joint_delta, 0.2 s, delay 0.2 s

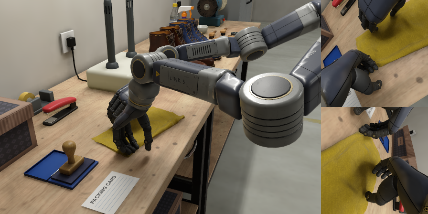R joints -19 66 -48 27 60 -40 -60, 661 172 16, 43 -1 -90, 15 99 6, 51, tips 15 14 123, 21 79 125, 4 80 125, -13 80 122, -28 82 109. L joints 53 72 -88 76 67 -70 17, 548 294 21, -31 4 -95, -94 13 31, 28, tips 15 -25 124, 21 -68 125, 4 -68 125, -12 -69 122, -27 -71 109. Torso joints 632. Camera 238 908 466, 34 -83 -43, -93 -38 0

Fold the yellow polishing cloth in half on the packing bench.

R495508500494495497508499t506500500r500500500l500499500 L505512496510511497506501t500500500i500499500m500500500r500500500l500500500
